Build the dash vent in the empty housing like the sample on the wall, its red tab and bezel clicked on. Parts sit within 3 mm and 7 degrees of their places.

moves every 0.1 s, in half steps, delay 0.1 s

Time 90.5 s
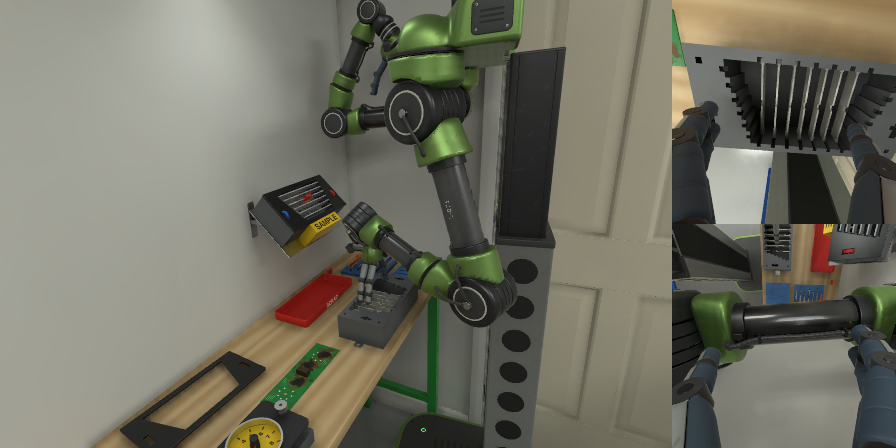C518 R548491555500600500409500541126t500425646i512574647m488574647e503514577 L518627487500600500551500586126t500575646i512427647m488426646e564594409

L515502522t500488500i500512500m500512500
L525504544i500512500m500512500
L535506562t500489499i500511499m500511499
L537508569t500489500i500511500m500511500
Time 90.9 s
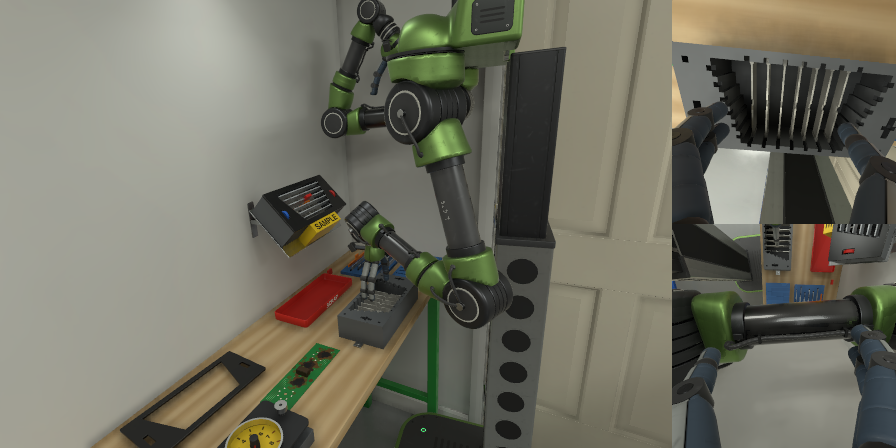C518 R548491555500600500409500541126t500425646i512574647m488574647e503514577 L522628493500600500551500586106t500562646i512439647m488439647e559595409

L537508569t500489500i500511500m500512500
L537508569t500488500i500512500m500512500
L539506568t500489499i500511498m500512498
L539508568t500489494i500512493m500512492
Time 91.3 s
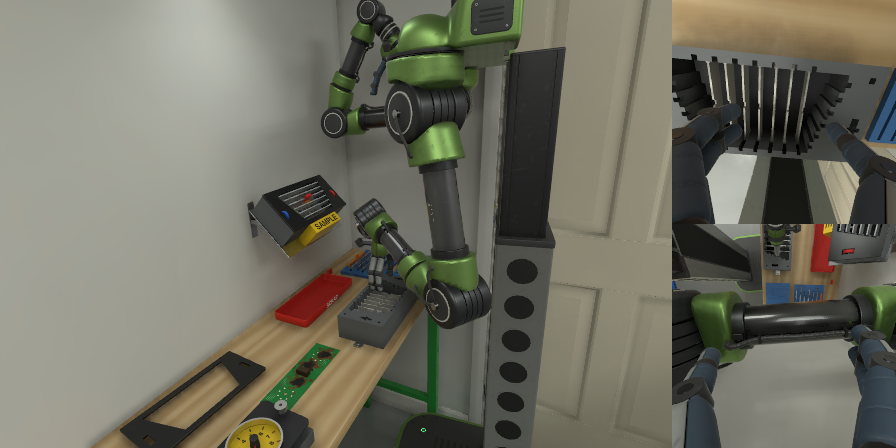C518 R548491555500600500409500541126t500425646i512574647m488574647e503514577 L528630505499600500551501586079t500549646i512453646m488453646e550598413

L539508568t500488489i500513488m500513487
L537508569501498497500t500487485i500513486m500512486
L537506569t500488489i500511490m500511491
L537506569t500489494i500510495m500511496
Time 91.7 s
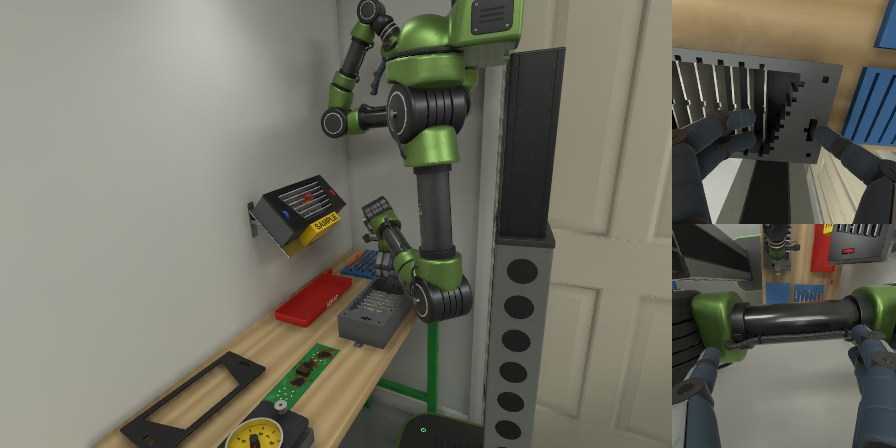C518 R548491555500600500409500541126t500425646i512574647m488574647e503514576 L534631517500600500551500586047t500533632i512469632m488469632e545600422

L537508569t500490498i500509499m500510499
L537508569t500489499i500513499m500513499
L537508569i500506500m500505500
L537508569t500496498i500503499m500503499
